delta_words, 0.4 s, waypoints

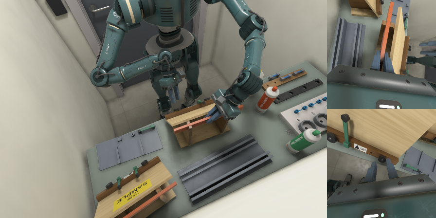R -11 718 482, 16 84 -52, -58 -34 -74, 28. L 121 648 331, -55 81 -19, -32 -1 95, 9. Base. Camera 842, -8 86 51, 100 10 0

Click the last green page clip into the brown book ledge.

R left 53 down 6 near 39 tipaway 10 ccw 20 tipleft 13 L down 1 tipaway 0 close 9 B500500500
